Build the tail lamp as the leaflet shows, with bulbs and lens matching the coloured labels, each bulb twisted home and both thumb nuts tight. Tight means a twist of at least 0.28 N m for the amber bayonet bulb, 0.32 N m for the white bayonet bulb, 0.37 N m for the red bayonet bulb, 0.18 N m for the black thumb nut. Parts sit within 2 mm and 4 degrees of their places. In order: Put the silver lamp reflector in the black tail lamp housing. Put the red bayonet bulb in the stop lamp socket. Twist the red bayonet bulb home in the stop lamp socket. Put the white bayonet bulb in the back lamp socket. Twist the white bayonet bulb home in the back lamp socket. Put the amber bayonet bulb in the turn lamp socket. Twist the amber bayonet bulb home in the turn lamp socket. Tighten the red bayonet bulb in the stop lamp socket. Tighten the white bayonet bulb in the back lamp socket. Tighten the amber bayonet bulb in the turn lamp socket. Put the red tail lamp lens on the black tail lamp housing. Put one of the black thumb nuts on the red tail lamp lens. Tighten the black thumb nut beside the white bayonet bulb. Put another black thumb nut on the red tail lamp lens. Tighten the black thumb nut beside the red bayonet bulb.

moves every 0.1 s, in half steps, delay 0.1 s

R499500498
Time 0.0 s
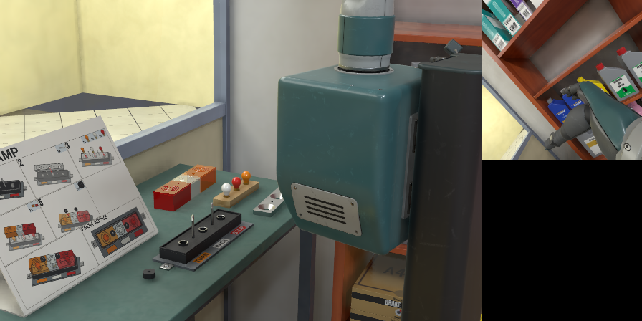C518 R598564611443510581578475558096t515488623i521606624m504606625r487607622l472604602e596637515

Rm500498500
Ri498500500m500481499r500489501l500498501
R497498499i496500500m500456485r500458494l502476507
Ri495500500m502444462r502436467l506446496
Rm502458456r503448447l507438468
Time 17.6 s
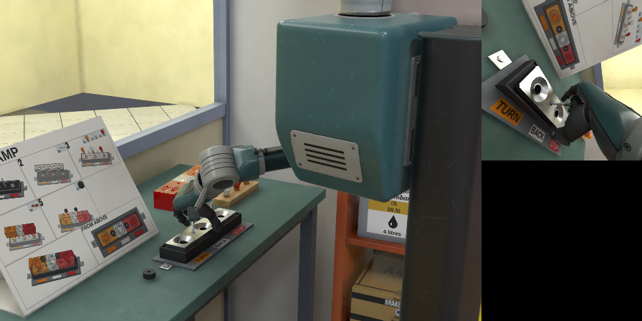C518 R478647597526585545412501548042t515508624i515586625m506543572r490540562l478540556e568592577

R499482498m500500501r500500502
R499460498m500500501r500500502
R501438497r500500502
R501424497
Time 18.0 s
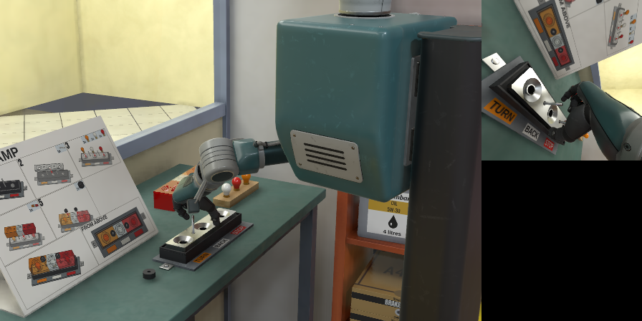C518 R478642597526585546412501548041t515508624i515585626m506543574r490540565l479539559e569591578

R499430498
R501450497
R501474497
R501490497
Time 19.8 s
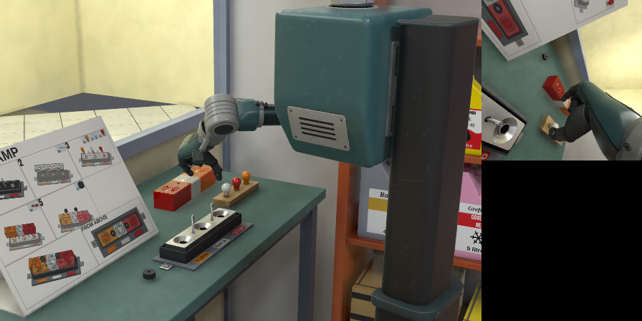C518 R479629633526585546412501547041t515508624i515585626m506543574r490540566l479539559e569587615

B520474501
B512485501
hold
hold
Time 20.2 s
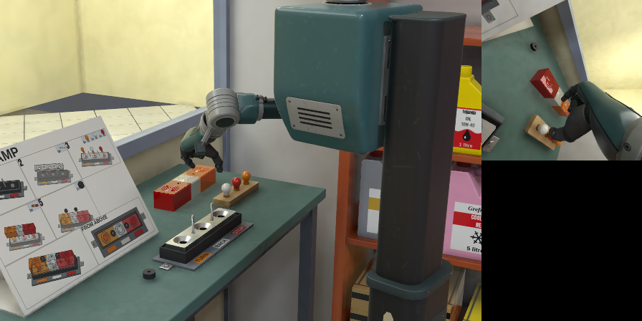C518 R479629646525585546412501547041t515508624i515585626m506543574r490540566l479539559e569587630

hold
hold
hold
hold
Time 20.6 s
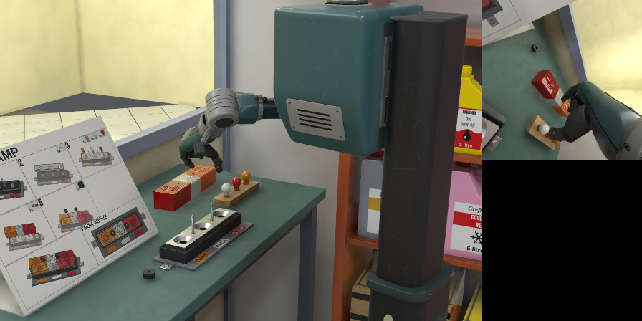C518 R479628644525585546411501547041t515508624i515585626m506543574r490540566l479539559e569587630

hold
hold
hold
Rt500499500i500502500m500500502
Rt500494501i502508501m499502516
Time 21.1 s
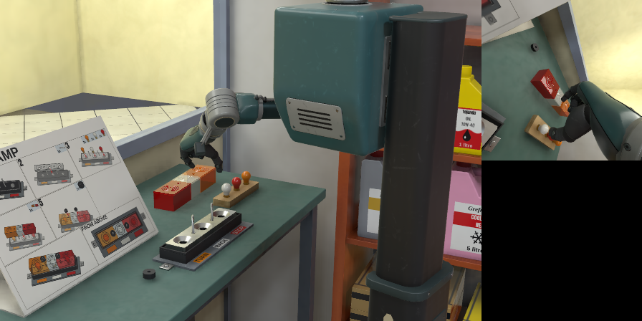C518 R479629645525585546412501547041t515508624i515585626m506543574r490540566l479539559e569587630

Rt500487500i505512501m498516537
Rt500483499i506513500m499548547
Rt500486498i507513498m501558534
Rm502543513
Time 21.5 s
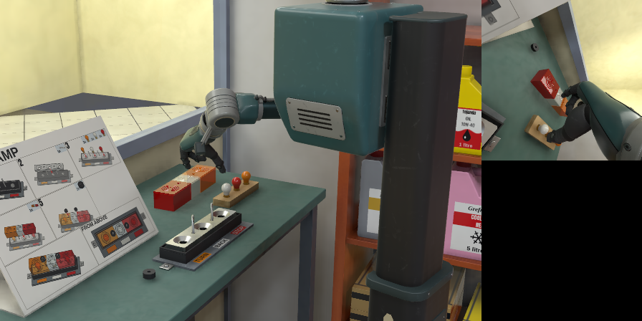C518 R479629645525585546412501547067t515496625i519598626m504558612r490540566l479539559e569587630

Rm502523501
hold
Rt500501500i500499500m500499500
R497500508490490503500t500506502i500493501m500490500
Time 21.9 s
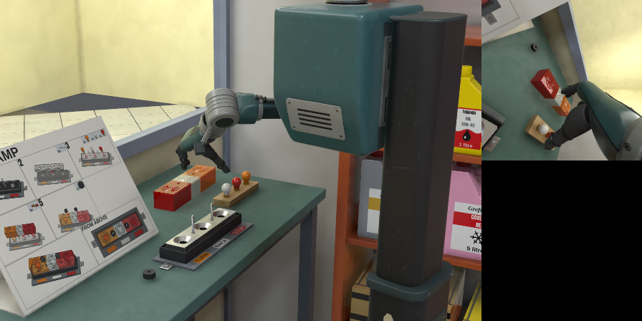C518 R479629645525585546412501547096t515488623i524604625m506605626r490540566l479539559e569587630

R496502522479476507500t500511501i500489500m500489499
R500504538466464509500t500515501m500488500
R504506547458456511500m500488500e557474509
R513506554456454514500t500510499i500495499m500488500e549488499
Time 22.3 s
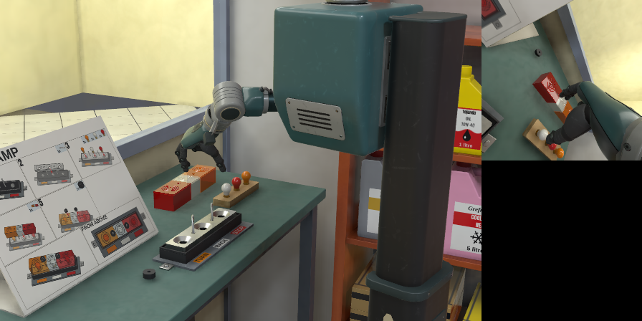C518 R478630649516592536405505531079t515499625i523592626m506594625r490540566l479539559e575582632

R543512561459458512500t500511500i500489500m500488500e550480501
R572514569464466510500t500512500i500487500m500489500
R584516562472474508500t500511500i500488500m500495500
R580520549479480504500t500503500i500495500m500496500
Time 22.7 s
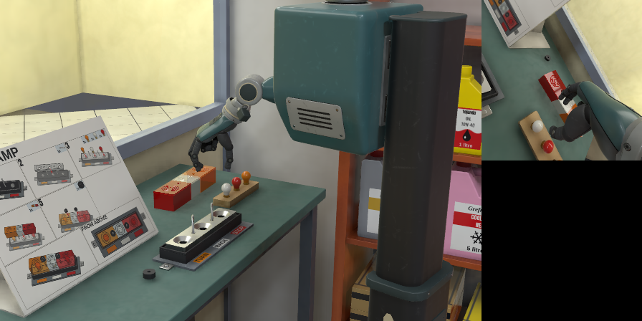C518 R486633661503599510400503500053t515512624i524582625m506578625r490540566l479539559e586578633

R554524530488486502500t500502500i500495500
R525524514t500499500i500499500m500499500
R510518502499498498500t500506499i500496499m500497499r500500499l500500499
Rt500501500i500499500m500499500r500500501l500500501
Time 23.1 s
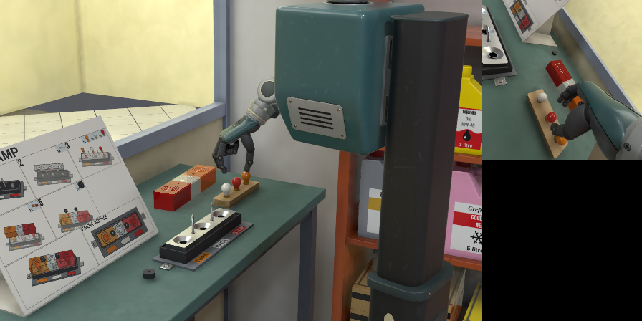C518 R498638669500600500401500489043t515517624i524575625m506575625r490540566l479539559e590577632

Rt500507499i500496499m500496499r500501500l500500499
R501498497500500500500t500499501i500501501m500501501r500500501l500500501
Rt500499500
R499500498
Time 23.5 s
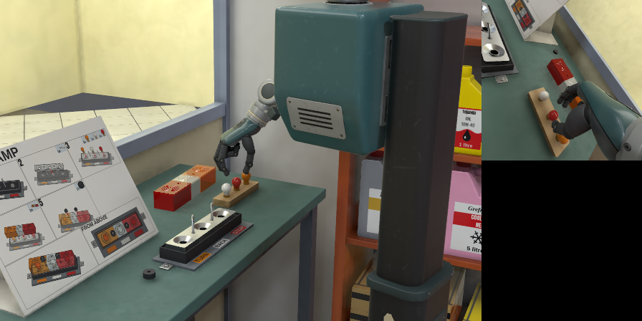C518 R498639669500600500401500489037t515521624i524573625m506573625r490540566l478539559e590577632

R501514497t500499500m500501500
R504528498501500502500
R504534498
R502530499
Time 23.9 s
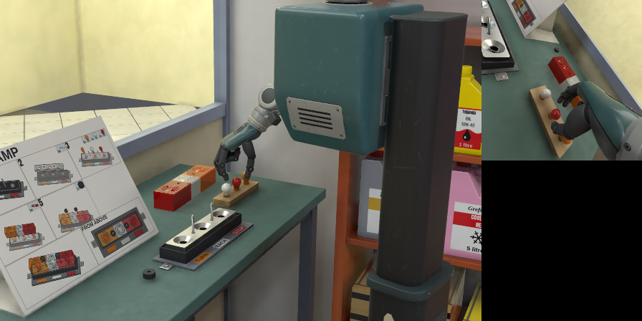C518 R499643670500600500401500489040t515519624i524575626m506574625r490540566l478539560e589578632

R501518497
hold
R501498497
hold
Rt500503500i500496500m500497500
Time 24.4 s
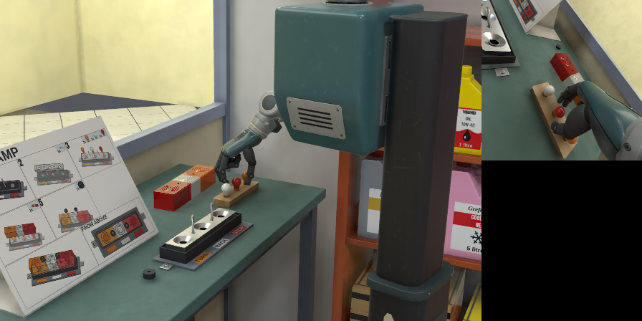C518 R499647670500600500401500489040t515519624i524575626m506574625r490540566l478539560e589580631

Rt500508500i500491500m500492500
Rt500512500i500487500m500488500
Rt500512500m500488500
Rt500504500i500493500m500494500
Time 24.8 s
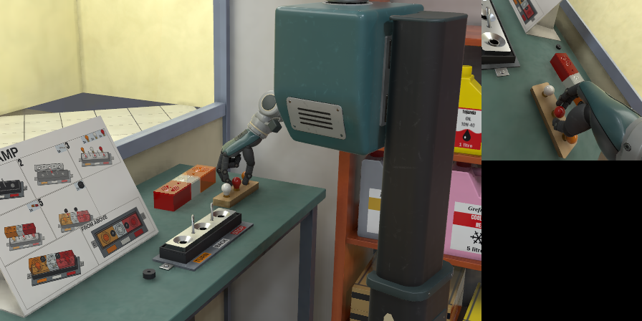C518 R499647670500600500401500489022t515528624i524565626m506565626r490540566l478539560e588580631

Ri500497499m500499499
Rt501510497i499494498m500497498r500501498l501500498
Rt502518494i499492497m499493497r500500497l501500497
R501494497t502521493i498490497m499492497
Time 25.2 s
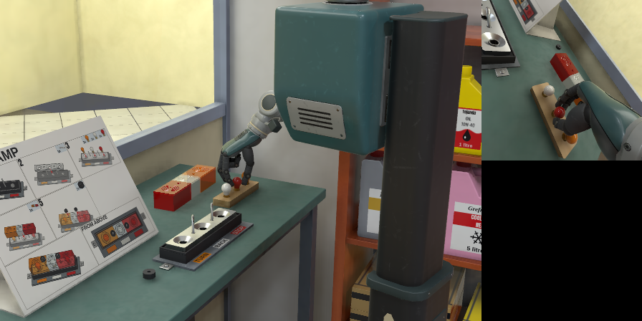C518 R499647670500600500401500489018t515529625i524562626m507563625r490540565l479539559e588580631

R501476497t502520493i498488496m499490496r500500497l501500497
R500454496t502519494r500500497
R496432479500498500500l501500498
R492418459500494500500r500500497l500500498
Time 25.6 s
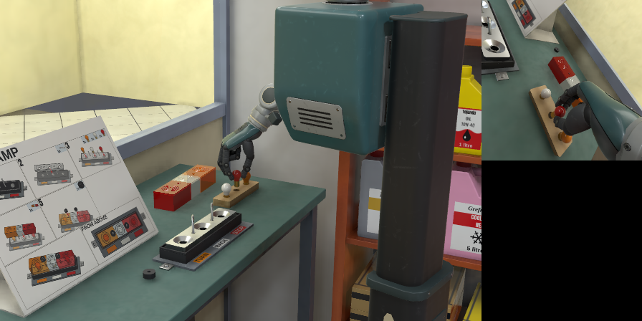C518 R499640669500600500401500489016t515531624i524562626m506562625r490540561l479539556e590578632

R487438423500490500500
R483470394500486500500r500501497l500500498
R479492378500484500500
R476496377500482500500r500501498l500501498e504502498
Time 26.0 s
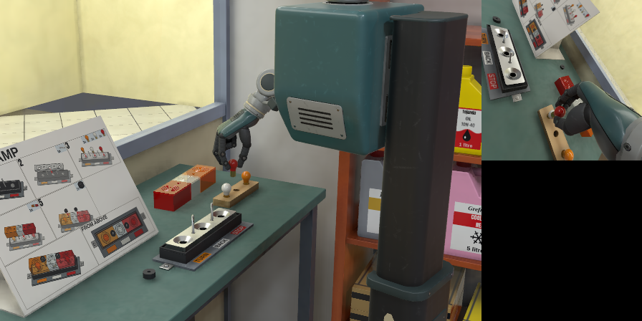C518 R496629651500600501402500480016t515531624i524562626m506562625r490540559l479539553e595574632

R478500376500482500500
R478502380498484501500
R481512390498486501500r499501499l500501499
R484522405499486498500
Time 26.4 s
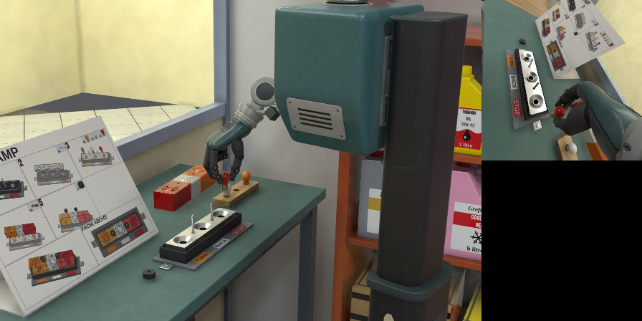C518 R491630626499600500405499468016t515531624i524562626m506562625r490541557l479540552e595576631

R490530442
R497534477i498488496r500502499l500501499
R502524495
hold
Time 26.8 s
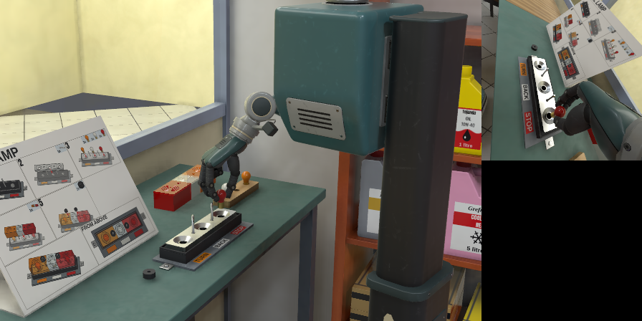C518 R490637616500600500407500464016t515531624i524562626m506562625r490543556l478542551e592581630

hold
hold
R498508496
R498516496
R500516496
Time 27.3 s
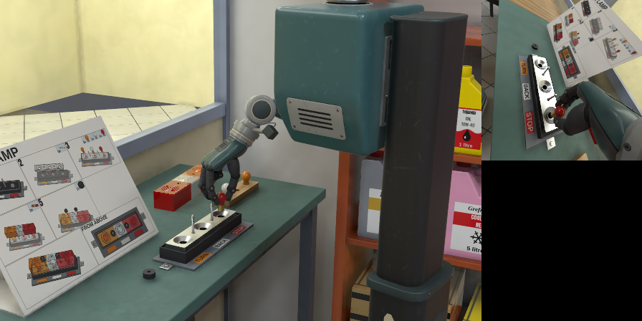C518 R490638615500600500407500464016t515531624i524562626m506562625r490543556l478542550e592582629

R500510496
R500508496
R499508498501500502500
R499510498
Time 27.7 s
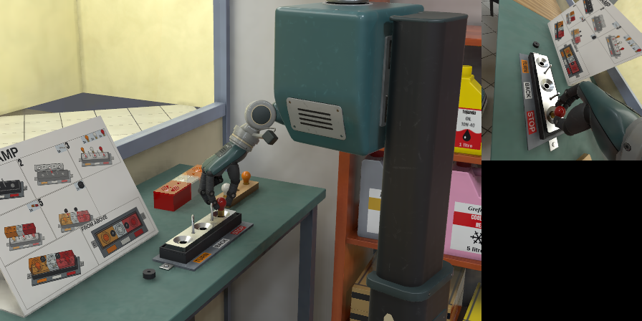C518 R490641615500600500407500464016t515531624i524562626m506562625r490543556l478542550e592583628

R499510498
R501508497
R502508499
R500508500
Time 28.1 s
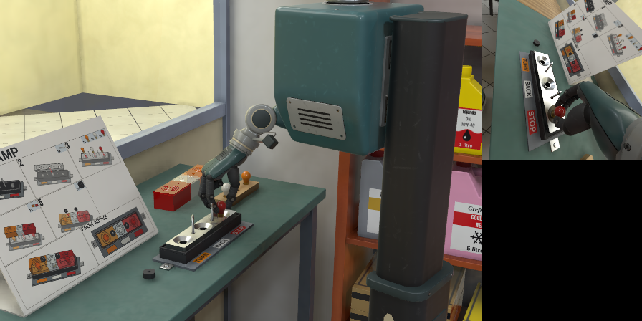C518 R489643615499600500407500464016t515531624i524562626m506561625r490543556l478542550e592584628

R499506498
hold
hold
R500500496500528500500
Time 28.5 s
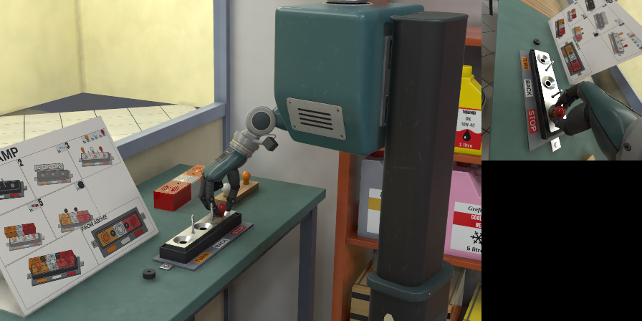C518 R489644616499600500407500464016t515531624i524561626m506561625r490543556l478542550e592584628

R500500496500560500500
R499500494500582500500e522554450
R499500494502594499500
R500500496502602499500t505520494m500492497
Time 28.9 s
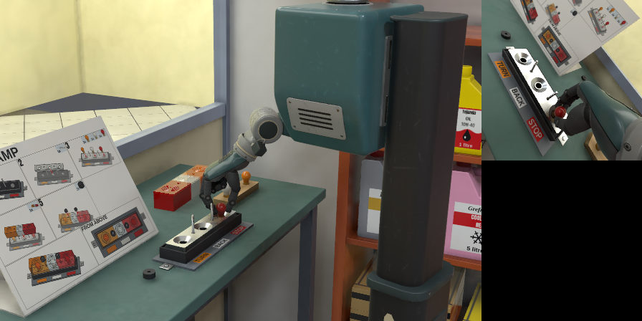C518 R489644615500600500400500509015t513531624i524560625m506561625r490543556l478542550e595589623

R498500496502602499500
R498498496502592499500
R497498495502576499500t505516495i498491497m500493497
R498498496502546499500t502506499i499496499m500497499
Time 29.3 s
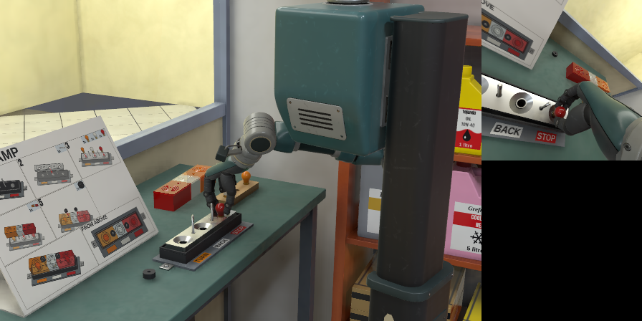C518 R489644616500600500430500572015t513531624i524561625m506562625r490543556l478542550e590607606

R498496496t500499500i500501500m500501500
Rt501499500
Rt501499500i500502500m500502500
Rt501498500i500502500
Rt501496500i500506500m500505500r500499501l500500501
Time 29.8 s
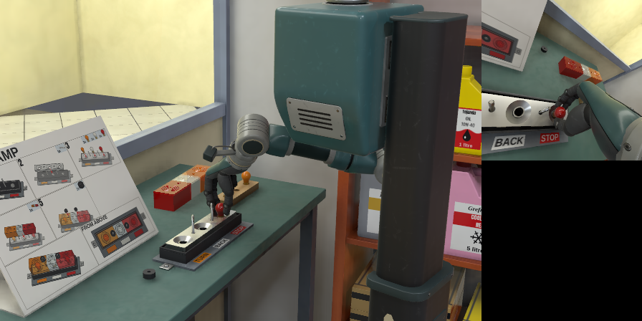C518 R489644615500600500440500580020t512528624i524563626m506564626r490543556l478542550e586611601

R501498497t502493500i500508500m500507500r500498504l500498504
Rt502496500m500505500r500499503l501497504
Ri499503500r500498506l500499504
R501500497500494500500t501501500r500499504l501500502
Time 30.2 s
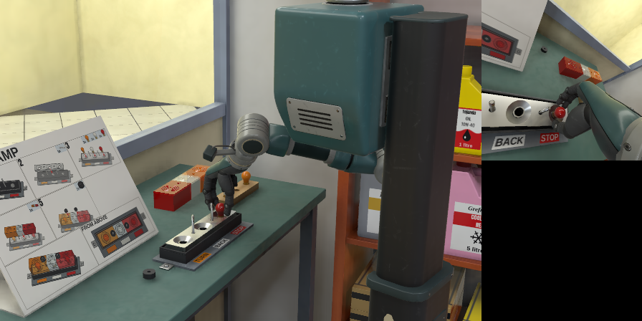C518 R489644615500600500440500580033t514522624i524570626m506570626r490542559l478539554e586611601

R501498497500460500500m501500500r500500504l501500502
R504498498500418500500r500500503l501500502
R504498500498396501500
R502498499498392501500r500500502l500500502
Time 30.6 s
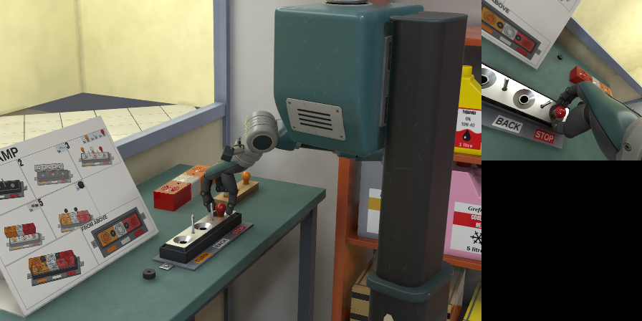C518 R490644615501600501413500550032t515523624i523570626m507570626r490541564l479540557e592605608

R499496498498400501500r500500502
R500496500496410502500l500500502e493426565
R500496500497430504500l500500501
R501496502499464503500
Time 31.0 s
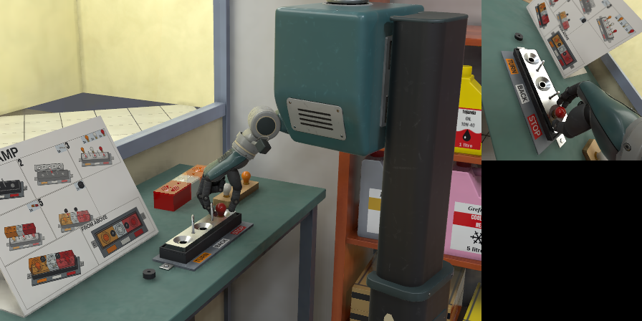C518 R490644615501600500402501481032t515523624i523570626m507570626r490541566l479540559e594588625

R501498497
hold
hold
hold
hold
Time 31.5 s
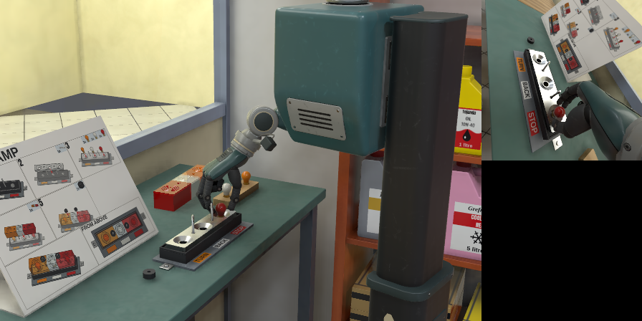C518 R490644615500600500404500472032t515523624i523570626m507570626r490541566l478540559e593585627

R501500497
hold
R501500497
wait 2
R499500498t500505500i500494500m500494500
R499502498t500511500i500489500m500488500
Rt500512500i500487500m500487500
Rt500504499i500497499m499497499
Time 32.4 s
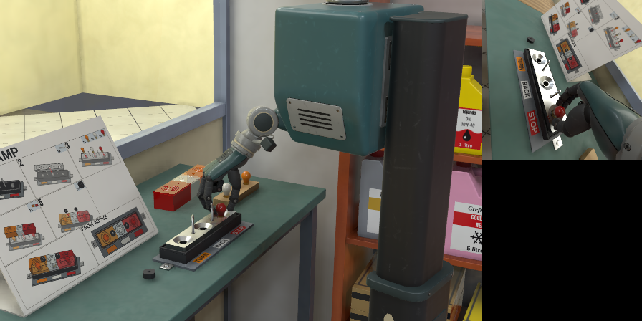C518 R490644616500600500404500472023t515528624i523565626m507565626r490541566l478540559e593585627

R501498497500502500500t502517494i499492496m499493495r500500498l501500499
R501500497500506500500t504531486i497486493m499487491r500500497l501500497
R499498498500516500500t505536482i497482492m499483490
R498496496500528500500t505534483r500500497
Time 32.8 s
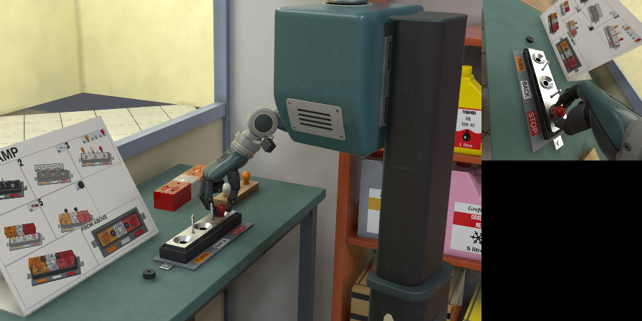C518 R490645616500600500403500474016t515532624i524562625m506562625r490541565l479540558e593585626

R498494496501536502500t506535483i497481493m499482492r500500497l500500498
R498494496503538501500l500500498
R497494499502540499500r500500497l500500498
R497494499500540500500t509535483r500500497l500501498
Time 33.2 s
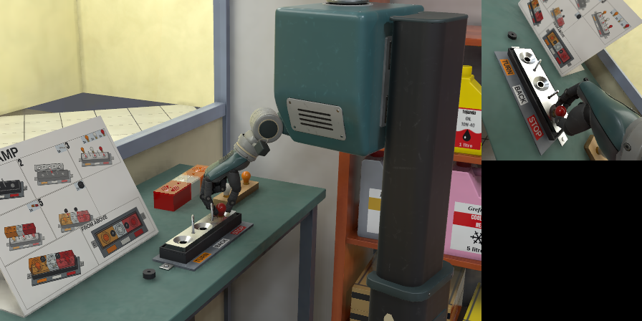C518 R490645615500600500400500498014t512533623i524561625m506562625r490540561l479540555e595588623

R500494500500540500500
R500494500502540499500t511535483m499481491r500501497l500501498
R498494501502540499500
R498494501502538499500t513535483l500501498
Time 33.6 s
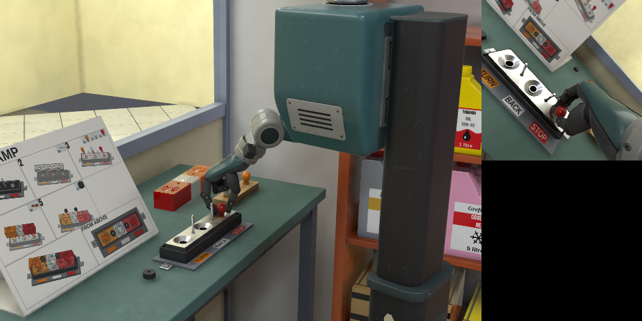C518 R490645615500600499404500527013t509533623i524560625m507563625r490541558l479541553e595594618

R500494500502536499500t515535483r499501499
R500494500502534499500
R500494500502526499500t517535483m497480490r499501499
R500494500502516499500
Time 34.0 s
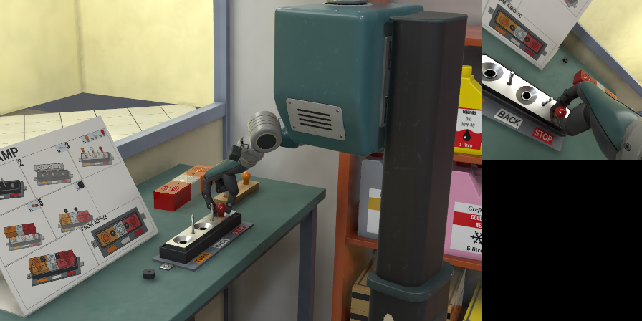C518 R489645615499600499414500551013t508533623i525559625m509563625r490542557l478542551e593601612

R500494500502512499500t519536482r500501499
R502494499502512499500
R501494497502514499500t520536482m494479489
R501494497502514499500
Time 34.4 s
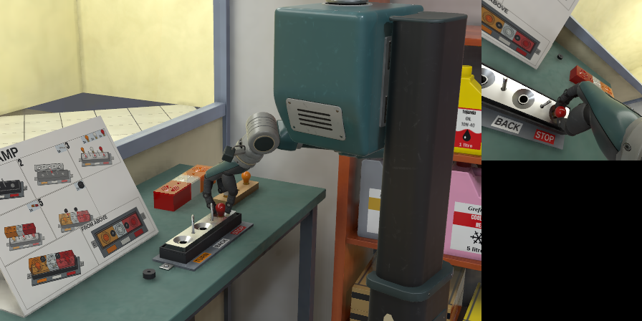C518 R489645615499600500419500559013t508533623i525559625m511563625r490543556l478542551e592603610

R499494498502512499500t521536481
R499492498500512500500t522536481i495482492m502485492
R499492498500512500500m503488493
R496492497502512499500i495479491m502489494
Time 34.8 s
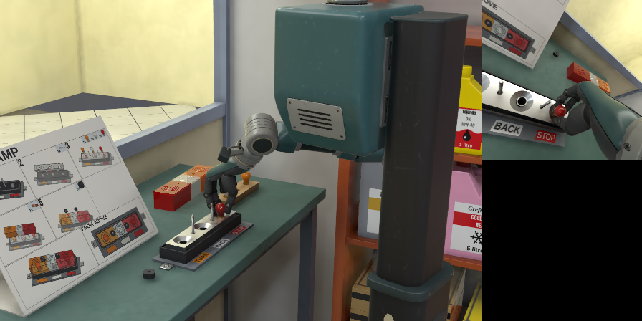C518 R490645616499600500425500566010t509534623i525561625m503558624r490543556l478542551e591605608

R494492492500512500500t518534482
R491492491500514500500t516534482i497476490m500495498
R491492491500520500500i494475489m501498500
R490492489500526500500e476516485
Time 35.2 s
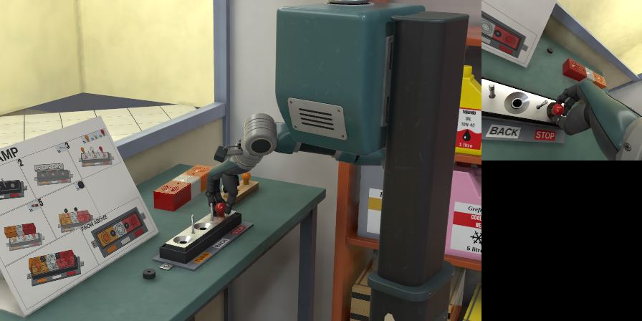C518 R491645617500600500431500573007t514535623i527563626m505551620r490543556l478542551e590607606

R490492489501518502500i492474488
hold
Rt506532484i496481492m500494496
hold
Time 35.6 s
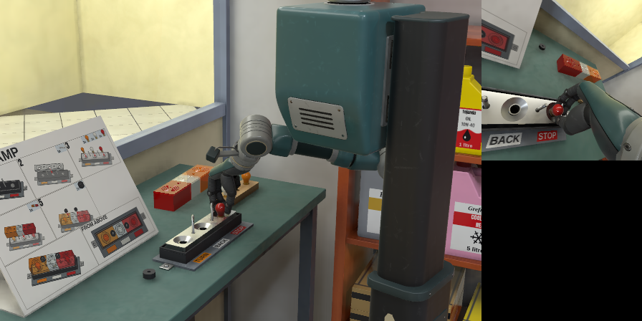C518 R491645617500600501441500581007t513535623i525563626m506552622r490543556l478542551e587609604

R499498498500500500500
R501498497
Rt510533484i497477491m499491496
hold
